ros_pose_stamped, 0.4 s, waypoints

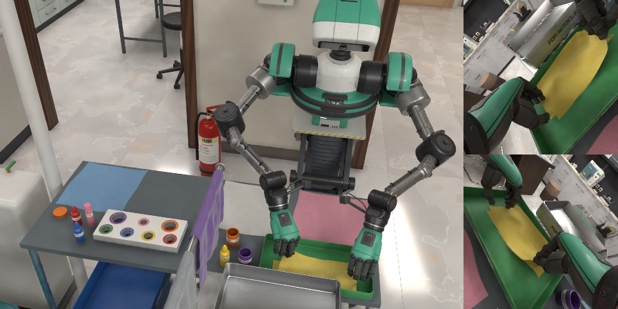R 645 -95 56, 1 2 -100, 87 49 2, 0, tips 14 48 123, 22 47 125, 6 53 127, -13 47 122, -28 49 110. L 652 106 30, 0 0 -100, -96 29 0, 28, tips 15 -25 124, 21 -68 126, 3 -68 125, -13 -69 122, -28 -71 109. Base. Camera 1622 -86 1115, -79 -15 -59, -19 98 1
right_pose: {position: {x: 0.6446, y: -0.0948, z: 0.0561}, orientation: {x: -0.502, y: -0.865, z: -0.011, w: 0.004}}
right_gripper: {position: 0.0000}
right_thumb: {thumb_x: 0.0136, thumb_y: 0.0480, thumb_z: 0.1228}
right_index: {index_x: 0.0221, index_y: 0.0472, index_z: 0.1247}
right_middle: {middle_x: 0.0059, middle_y: 0.0531, middle_z: 0.1273}
right_ring: {ring_x: -0.0126, ring_y: 0.0471, ring_z: 0.1217}
right_little: {little_x: -0.0277, little_y: 0.0486, little_z: 0.1095}
left_pose: {position: {x: 0.6521, y: 0.1063, z: 0.0302}, orientation: {x: 0.594, y: -0.804, z: 0.001, w: 0.002}}
left_gripper: {position: 0.0281}
left_thumb: {thumb_x: 0.0149, thumb_y: -0.0250, thumb_z: 0.1244}
left_index: {index_x: 0.0210, index_y: -0.0680, index_z: 0.1257}
left_middle: {middle_x: 0.0035, middle_y: -0.0683, middle_z: 0.1251}
left_ring: {ring_x: -0.0126, ring_y: -0.0686, ring_z: 0.1220}
left_little: {little_x: -0.0277, little_y: -0.0706, little_z: 0.1094}
base: {forward: 0.0000, left: 0.0000, turn_left: 0.000}

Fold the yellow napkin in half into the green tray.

right_pose: {position: {x: 0.6446, y: -0.0948, z: 0.0559}, orientation: {x: -0.502, y: -0.865, z: -0.011, w: 0.004}}
right_thumb: {thumb_x: 0.0218, thumb_y: 0.0873, thumb_z: 0.0963}
right_index: {index_x: 0.0173, index_y: 0.0236, index_z: 0.1114}
right_middle: {middle_x: 0.0048, middle_y: 0.0367, middle_z: 0.1178}
right_ring: {ring_x: -0.0126, ring_y: 0.0470, ring_z: 0.1217}
right_little: {little_x: -0.0276, little_y: 0.0486, little_z: 0.1095}
left_pose: {position: {x: 0.6517, y: 0.1064, z: 0.0171}, orientation: {x: 0.594, y: -0.805, z: 0.001, w: 0.002}}
left_gripper: {position: 0.0282}
left_thumb: {thumb_x: 0.0152, thumb_y: -0.0250, thumb_z: 0.1245}
left_index: {index_x: 0.0214, index_y: -0.0682, index_z: 0.1258}
left_middle: {middle_x: 0.0035, middle_y: -0.0686, middle_z: 0.1251}
left_ring: {ring_x: -0.0126, ring_y: -0.0680, ring_z: 0.1220}
left_little: {little_x: -0.0277, little_y: -0.0710, little_z: 0.1094}
base: {forward: 0.0000, left: 0.0001, turn_left: 0.000}
